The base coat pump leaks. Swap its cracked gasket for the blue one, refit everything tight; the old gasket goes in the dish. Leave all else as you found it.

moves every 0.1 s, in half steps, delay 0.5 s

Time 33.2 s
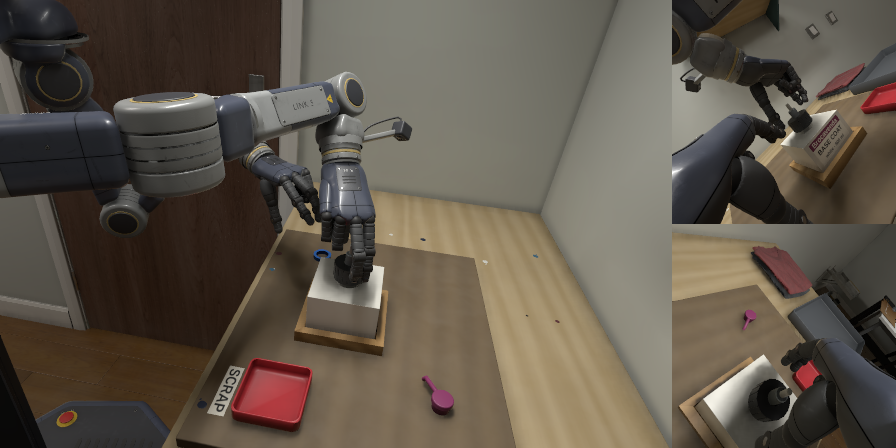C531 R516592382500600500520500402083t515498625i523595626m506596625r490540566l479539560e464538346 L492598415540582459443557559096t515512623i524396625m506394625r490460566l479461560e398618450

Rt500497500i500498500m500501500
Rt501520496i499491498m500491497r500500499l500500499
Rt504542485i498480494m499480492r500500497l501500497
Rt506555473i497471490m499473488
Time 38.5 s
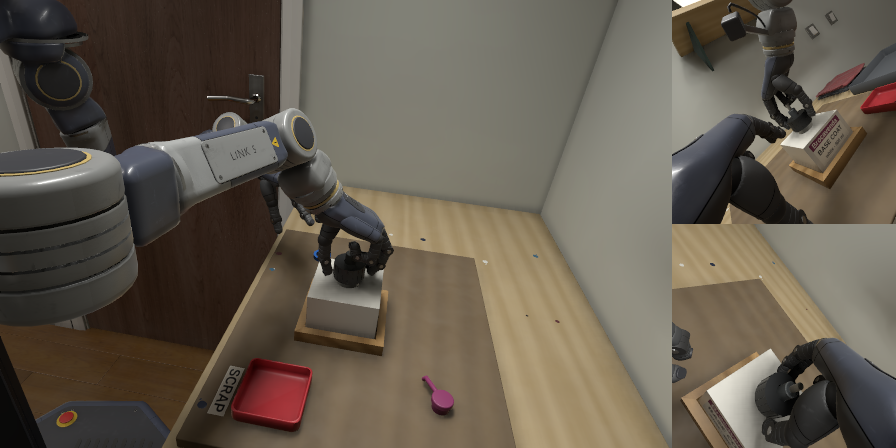C531 R516596382500600500599500515053t515513624i523581626m506581626r490541565l479540559e459537302 L492598414540582459443557559096t515512623i524396625m506394625r490460566l479461560e398618450

R496500499499598502500e501526603
R494500501500580500500
R496500499500558500500
R497500498500530500500
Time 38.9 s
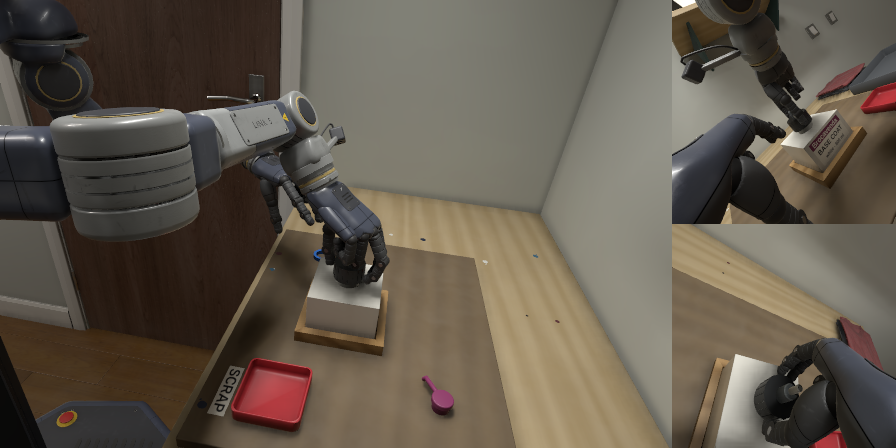C531 R516596382501600500581499442053t515513624i523581626m506581626r490540566l479539560e464535322 L492598415540582459443557559096t515512623i524396625m506394625r490460566l479461560e398618451

R497500498500508500500
hold
hold
R498498499500498500500t500505500i500495500m500495500
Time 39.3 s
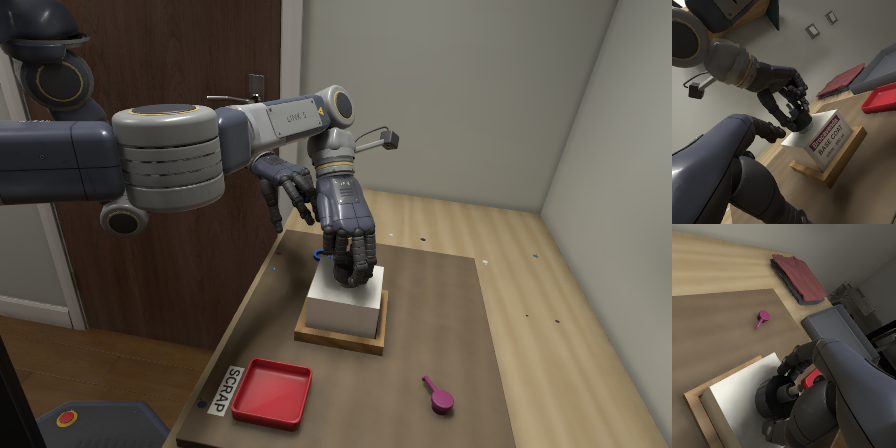C531 R516596382501600500528500404053t515513624i523581626m506581626r490540566l479539560e465540342 L492598415540582459443557559096t515512623i524396625m506394625r490460566l479461560e398618451

R498498499500496500500t500503500i500496500
R498498499500494500500t501515498i500493499m500493498r500501499l500501499
R500498497500490500500t503535490i499483496m500484495r500500497l501500497
R498498496500476500500t506551477i498474492m499476490l501500497e504488481
R498498496500460500500t507554473i497472491m499474489r500500497l501500497
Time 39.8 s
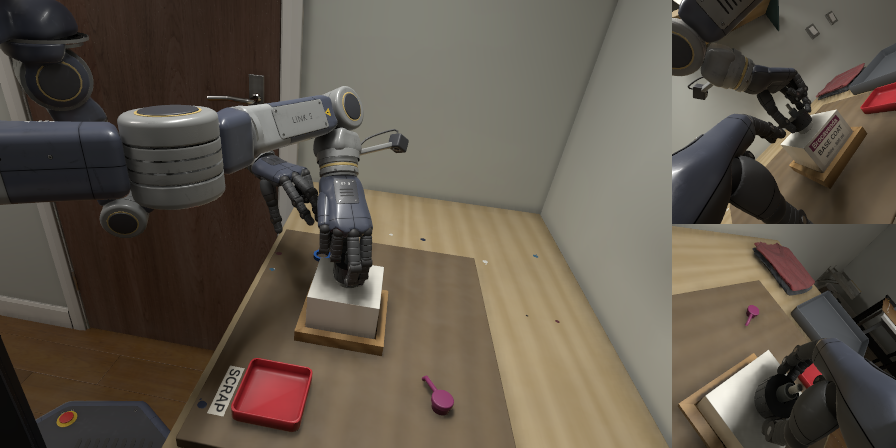C531 R516596382500600500520500402053t515513624i523581626m506581626r490540566l479539560e464541346 L492598415540582459443557559096t515512623i524396625m506394625r490460566l479461560e398618451

R501498496501434498500t507554472i497470490m499472488r500500497l501500497
R501498496501410498500t507553473m500473489r500500497e502478410
R501498496500400500500t506550476i498472491m501475490r500500497l500500498
R501498496500398500500t505545481i498476494m501479493r500500497l500500498e488482399
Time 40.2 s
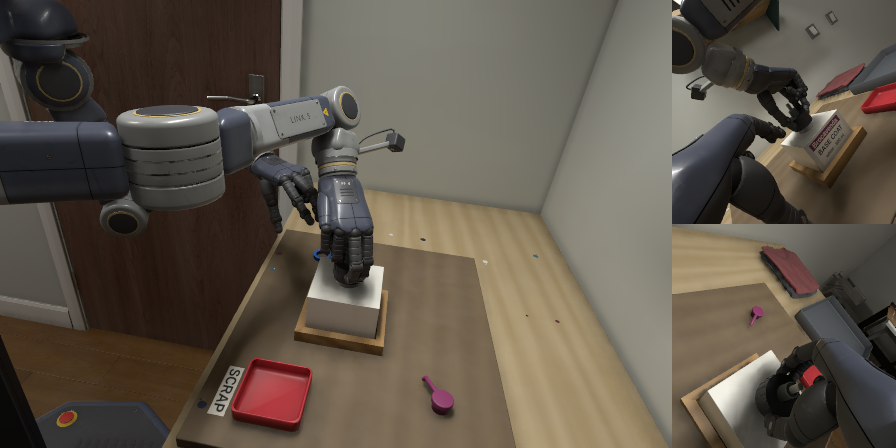C531 R516596382500600500527500404040t515519624i523575625m506575624r490540564l479539558e464541345 L492598415540582459443557559096t515512623i524396625m506394625r490460566l479461560e398618451

R500498497500398500500t503539486i498480495m500482494l500501498
R498498499500398500500t502532490i499484497m500485496r500501498l500501498
R498498499500400500500t501527492i499486497m500487496e474512414
R498500499501402498500t501523494i499488498m500490497l500501499e473514425
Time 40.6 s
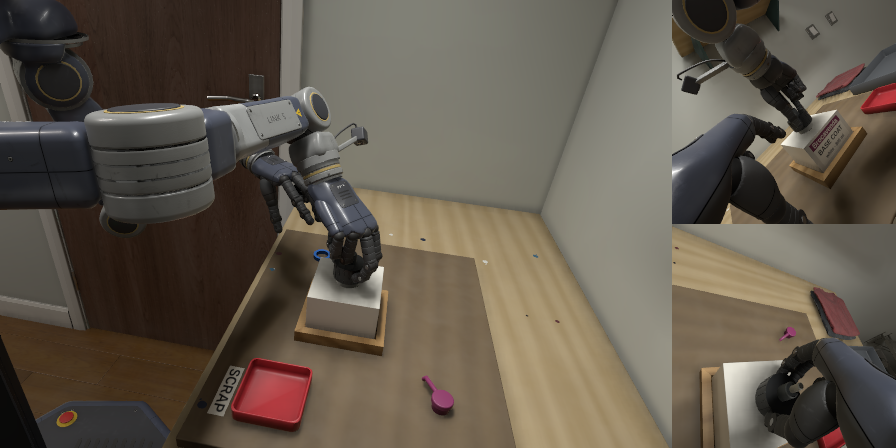C531 R516596382500600500567500425039t515520624i523575625m505574624r490540561l480539555e465537331 L492598415540582459443557559096t515512623i524396625m506394625r490460566l479461560e398618451

R498498499503410500500t500522495r499501499e477516443
R497498500503420500500t501529492i498485497m500487496l500501499
R497498500501424498500t502536488i498480495m500482494r500501499
R497498500500424500500t504541485i498478494m499480493r500502499
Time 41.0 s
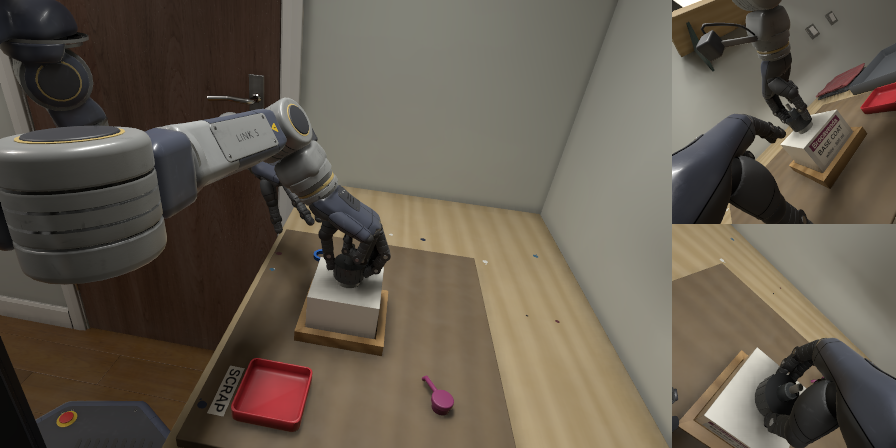C531 R516596382499600500600501502040t515520624i524575625m506574625r491540558l479540552e462535310 L492598415540582459443557559096t515512623i524396625m506394625r490460566l479461560e398618450

R497498500500424500500t504543484i498477494m499479493e504546508
R497498500500420500500
R497498500500412500500t504541484m500480493
R496498499500408500500t504537487i497480495m500482494
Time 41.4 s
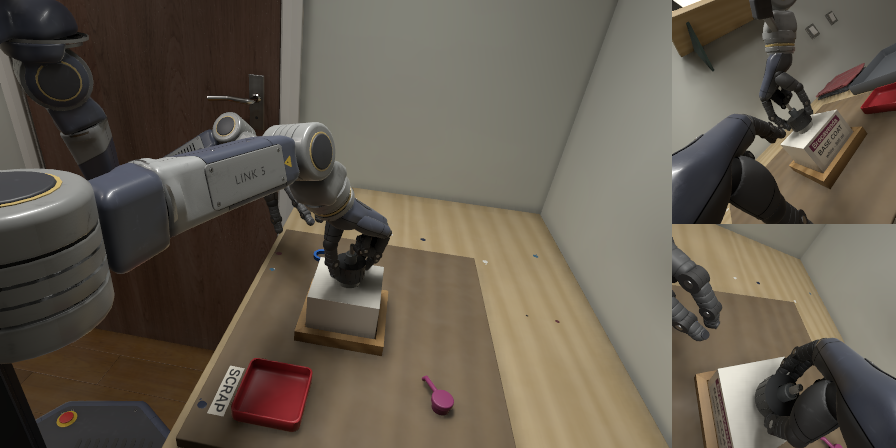C531 R516596382500600500578500563040t515519624i524575625m506575625r490541557l478541551e457539297 L492598414540582459443557559096t515512623i524396625m506394625r490460566l479461560e398618450

R496498499501410498500t504534489i497482496m500483495
R496500499500414500500t504532490i498483496m500484495
R496498499498424499500t503531490m500485495
R496498499498440499500t503530491i499484496
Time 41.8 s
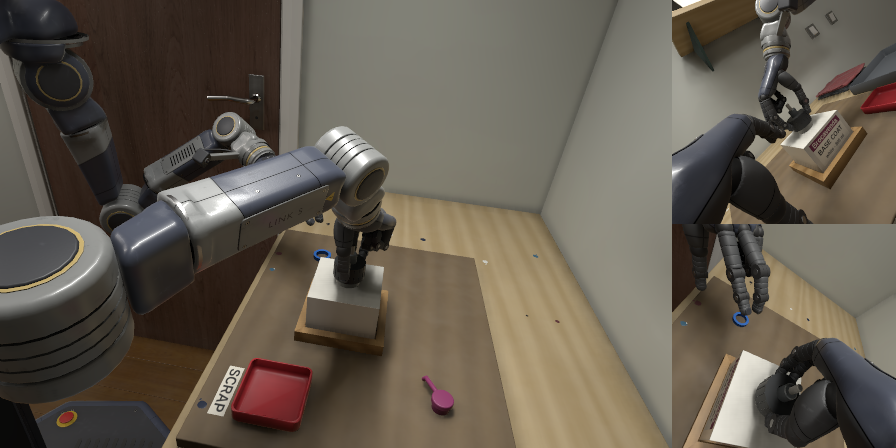C531 R516596382499600500529500596040t514520624i524575625m506574625r490543556l478541551e458549299 L492598414540582459443557559096t515512623i524396625m506394625r490460566l479461560e398618450

R494500498500466500500m500486496
R495498496i498484497
Rt504532491m500486496
Rt504533490m500485495
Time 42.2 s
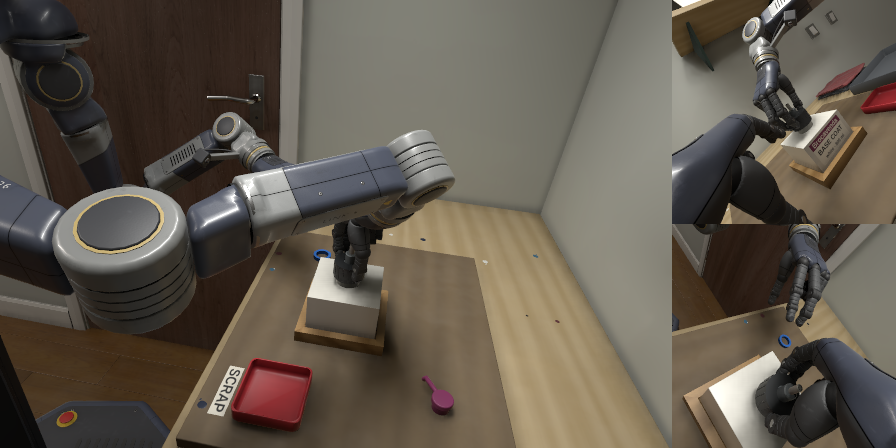C531 R516596382499600500464499593040t514520624i524575625m506574625r490543556l478541551e464552316 L492598414540582459443557559096t515512623i524396625m506394625r490460566l479461560e398618450

Rt503525494i499487498m500488497
R495500496498502499500t501509499i500496499m500496499
R495500496498508499500t500499500i500501500m500501500
R495500496498526499500t500499500i500503500m500502500
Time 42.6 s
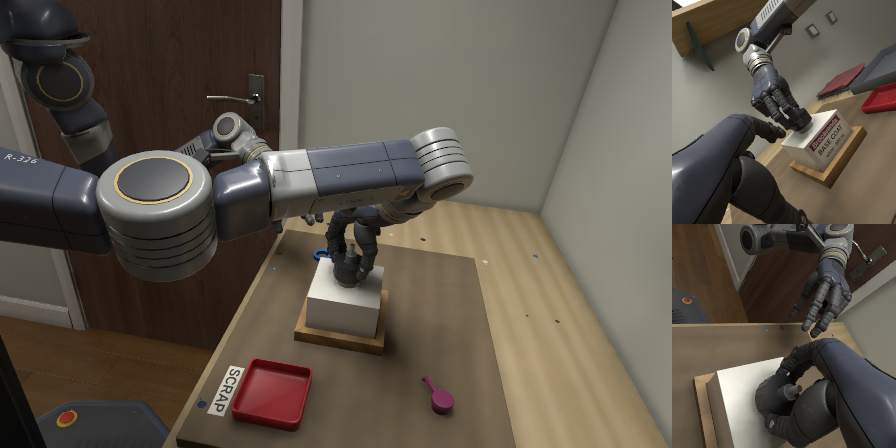C531 R516596382499600501445499583040t514519624i524575625m506574625r490543556l478541551e466549329 L492598415540582459443557559096t515512623i524396625m506394625r490460566l479461560e398618450

R498500496498546499500t501498500i500504500m500504500e492514430
R499500494500568500500t501498500i500505500m500505500
R498500496500586500500t502494500i500504500m500506500r500498504l500500503e475514399
R497498498501594498500t501496500i500502500m500502500r500499504l500499503
R497498498501594498500t501499500r500498507l501498506e473488425
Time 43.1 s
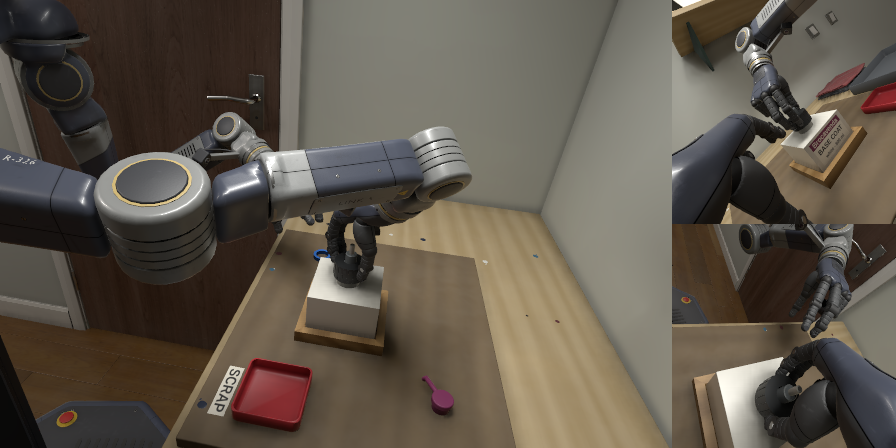C531 R516596382500600501445499584042t514518624i524575625m506574625r490543556l478541551e465550328 L492598415540582459443557559096t515512623i524396625m506394625r490460566l479461560e398618450

R497498500501588498500l500499503
R499498502500580500500r500499505l500500503e489458472
R497498500502576501500r500500502l500500502
R497498500502576501500r500500502
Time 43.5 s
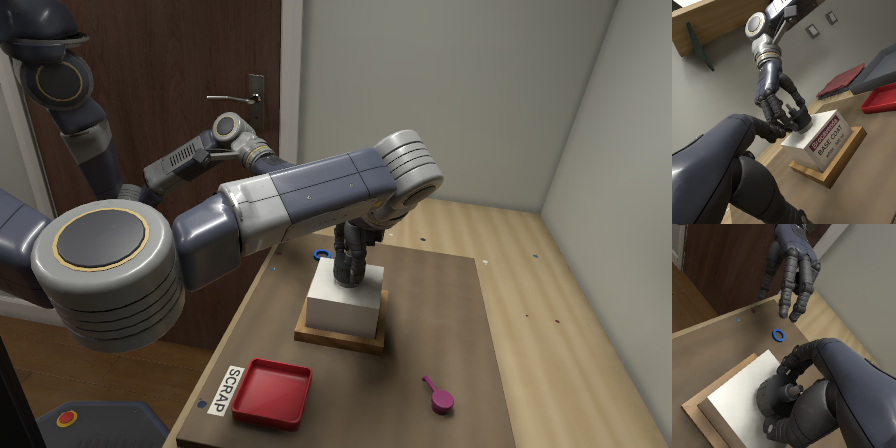C531 R516596382499600499492500600052t514513624i524580626m506580625r490542557l478541551e462553309 L492598414540582459443557559096t515512623i524396625m506394625r490460566l479461560e398618450

R497498500500576500500l500500501
R497498500500578500500l501500501
R499498502500586500500
R500500500500594500500
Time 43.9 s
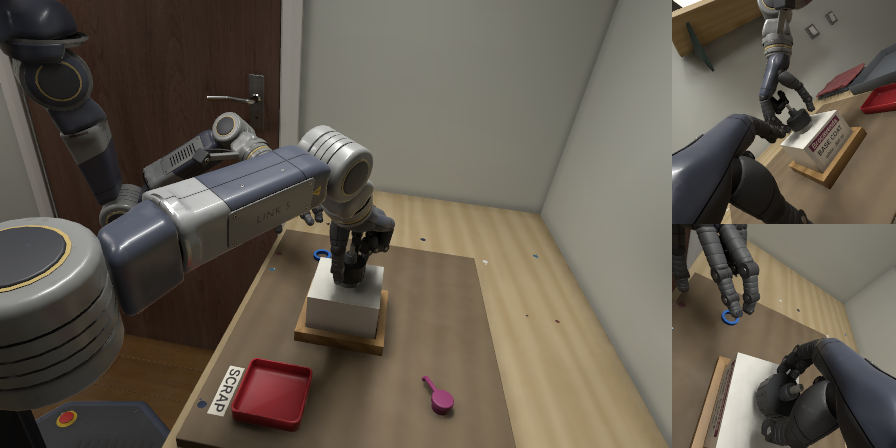C531 R516596382500600499555500583054t515512624i524581626m506581625r490540564l478540557e457547297 L492598414540582459443557559096t515512623i524396625m506394625r490460566l479461560e398618450

R499500502501600498500e527486585
R499498502500602500500
R498498499500602500500
R497500500499602502500e514512605
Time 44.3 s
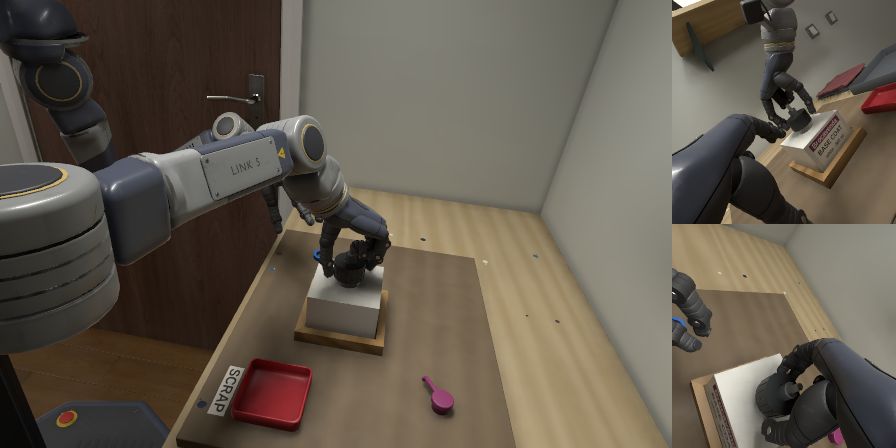C531 R515596382500600500592500540053t515512624i524581626m506581625r490540566l478540559e458538299 L492598414540582459443557559096t515512623i524396625m506394625r490460566l479461560e398618450

R497500500499602502500
R496498499499598502500
R496500499500580500500
R496500499500558500500e492512561
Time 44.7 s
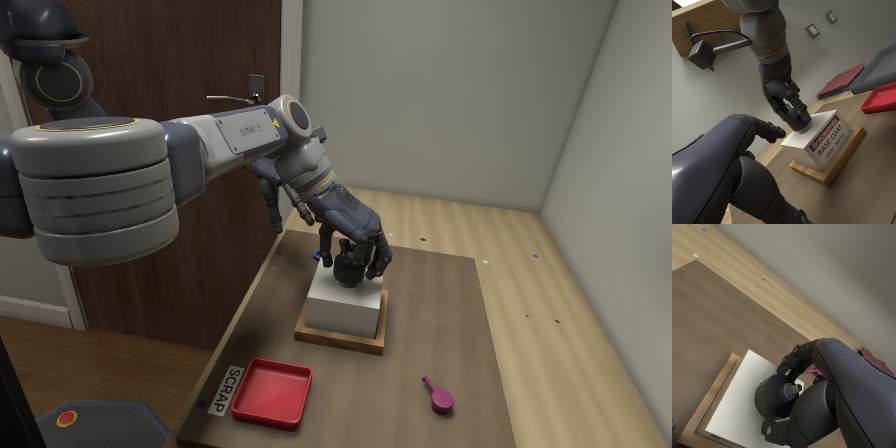C531 R516596382500600501595500468053t515512624i524581626m506581625r490540566l479540559e463535316 L492598415540582459443557559096t515512623i524396625m506394625r490460566l479461560e398618451

R496500499500530500500
R497500498
R497500498500500500500
hold
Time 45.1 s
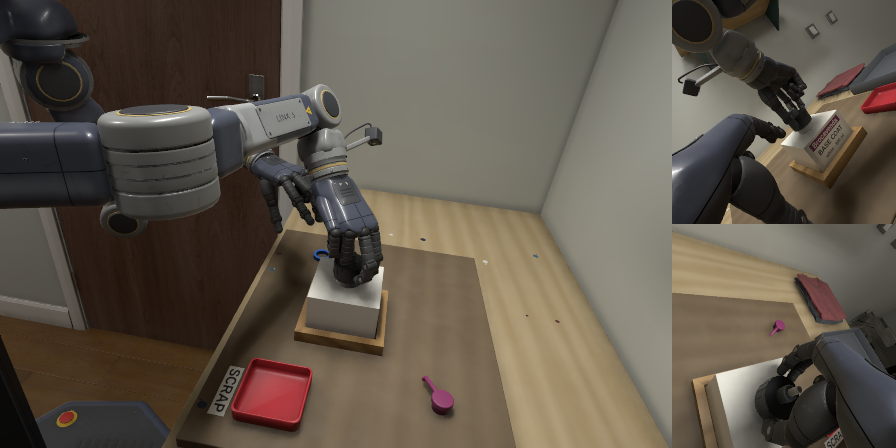C531 R516596382500600500545500411053t515512624i524581626m506581625r490540566l479540559e465539338 L492598415540582459443557559096t515512623i524396625m506394625r490460566l479461560e398618451

Rt500505500i500495500m500495500
R498498499500498500500t500503500i500496500m500496500
R498498499500496500500t501517498i499492499m500493499r500500499
R500498497500492500500t500503500i500496500m500497500r499500500
